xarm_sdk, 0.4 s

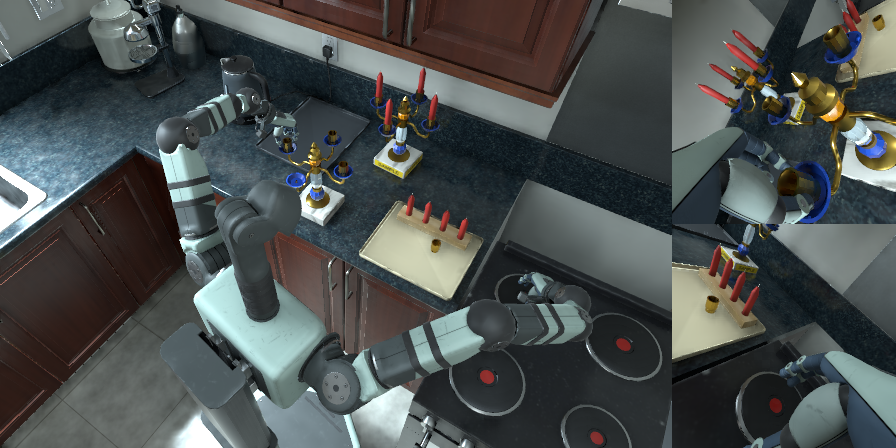R 580 -364 151, -11 23 -97, 90 44 0, 74, tips 12 -4 104, 20 83 105, 5 83 105, -8 34 55. L 515 425 246, 0 1 -100, -93 36 1, 16, tips 13 -19 104, 13 -58 106, 5 -38 58, -8 -35 52. Base. Camera -175 -429 1212, 45 43 -78, 68 -74 -1
right.set_servo_cartesian([580.1, -364.3, 150.6, -179.8, -14.9, 115.8])
right.set_gripper_position(782)
right.move_thumb(12.5, -3.9, 104.4)
right.move_index(20.1, 83.0, 105.3)
right.move_middle(5.2, 82.8, 105.4)
right.move_ring(-8.2, 33.9, 55.3)
left.set_servo_cartesian([514.6, 425.5, 246.1, 179.6, 0.7, -111.2])
left.set_gripper_position(165)
left.move_thumb(13.4, -19.4, 104.3)
left.move_index(12.6, -57.9, 105.7)
left.move_middle(5.4, -37.5, 58.1)
left.move_ring(-8.4, -34.9, 52.3)
base.move(0.0, 0.0, 0.0)

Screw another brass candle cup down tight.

right.set_servo_cartesian([580.3, -364.3, 150.3, -179.8, -14.9, 115.8])
right.set_gripper_position(784)
right.move_thumb(12.4, -4.6, 104.6)
right.move_index(20.1, 82.4, 105.3)
right.move_middle(5.2, 83.0, 105.4)
right.move_ring(-8.2, 34.0, 54.9)
left.set_servo_cartesian([514.7, 425.5, 246.1, 179.6, 0.7, -111.2])
left.set_gripper_position(0)
left.move_thumb(9.1, -31.4, 102.4)
left.move_index(15.2, -45.8, 103.3)
left.move_middle(5.4, -37.6, 57.9)
left.move_ring(-8.4, -34.9, 51.9)
base.move(-0.1, 0.1, 0.0)
